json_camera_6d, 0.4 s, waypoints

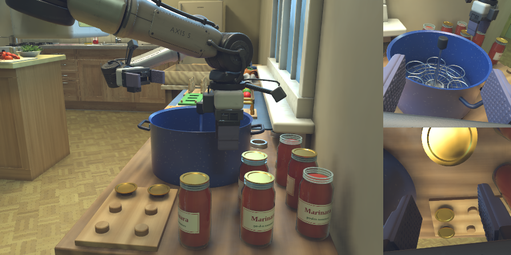R 71 22 707, 1 96 27, 0 27 -96, 65. L -127 -146 1036, 74 18 -64, -67 21 -71, 86. Base. Camera 378, 0 -96 -28
{"right": {"position": [0.071, 0.022, 0.707], "rotation": [1.000, -0.009, 0.000, 0.003, 0.274, -0.962], "gripper": 0.065}, "left": {"position": [-0.127, -0.146, 1.036], "rotation": [-0.002, -0.961, -0.275, -0.669, 0.206, -0.714], "gripper": 0.086}, "base": [0.000, 0.000, 0.000]}

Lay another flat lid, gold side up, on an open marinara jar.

{"right": {"position": [-0.044, 0.034, 0.737], "rotation": [1.000, -0.006, 0.002, 0.003, 0.277, -0.961], "gripper": 0.065}, "left": {"position": [-0.127, -0.146, 1.036], "rotation": [-0.002, -0.961, -0.276, -0.668, 0.206, -0.715], "gripper": 0.086}, "base": [0.000, 0.000, 0.000]}
